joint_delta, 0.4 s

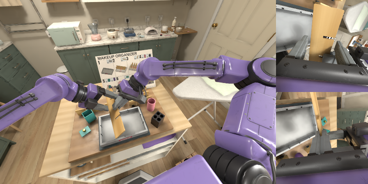R joints 131 55 64 123 -26 -56 66, 401 -39 232, 0 69 -72, 0 72 69, 4. L joints 94 43 100 112 -47 -69 -94, 441 -21 220, 0 -70 -71, 0 -71 70, 71. Torso joints 698. Base. Camera 125 -30 586, 65 -26 -71, -37 -93 0

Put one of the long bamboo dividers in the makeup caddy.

R501499500500500500501496 L521541518503559458490500 B500500500
